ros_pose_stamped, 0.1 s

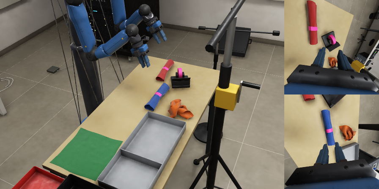R 469 -143 249, 34 0 -94, 94 0 34, 24. L 449 134 277, 53 0 -85, 85 0 53, 40. Base. Camera 1190 -1459 1165, -40 69 -60, 89 46 -6
right_pose: {position: {x: 0.4692, y: -0.1426, z: 0.2486}, orientation: {x: 0.695, y: 0.698, z: 0.122, w: 0.124}}
right_gripper: {position: 0.0236}
left_pose: {position: {x: 0.4495, y: 0.1338, z: 0.2775}, orientation: {x: 0.680, y: 0.681, z: 0.193, w: 0.194}}
left_gripper: {position: 0.0401}
base: {forward: 0.0000, left: 0.0000, turn_left: 0.000}

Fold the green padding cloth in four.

right_pose: {position: {x: 0.4693, y: -0.1462, z: 0.2483}, orientation: {x: 0.695, y: 0.698, z: 0.124, w: 0.122}}
left_pose: {position: {x: 0.4497, y: 0.1298, z: 0.2783}, orientation: {x: 0.680, y: 0.681, z: 0.193, w: 0.194}}
base: {forward: 0.0000, left: -0.0234, turn_left: 0.000}
